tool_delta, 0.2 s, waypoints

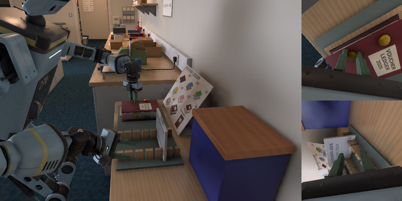R -74 477 608, 76 49 43, -31 85 -43, 40. L -105 518 1153, 1 100 1, 83 0 -56, 23. Base. Camera 591, 0 41 91, 100 -1 0

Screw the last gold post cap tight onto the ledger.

R500500500 L499500500500500553477
